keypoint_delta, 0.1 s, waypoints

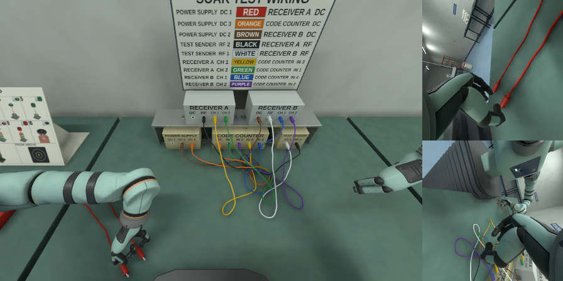R 352 354 181, -12 94 31, -94 -1 -34, 9, tips 15 24 90, 15 55 92, 5 37 62. L -198 522 75, 25 94 -24, 69 0 72, 13, tips 14 -21 91, 14 -58 92, 6 -36 62. Base. Head 0 39. Camera 553, 0 73 68, 100 0 0

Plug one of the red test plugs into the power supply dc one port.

R500500500504500502496500499t500500500i500500500m500500500 L500523499502500502495500497t500499500i500500500m500500500 B500501500 E502499
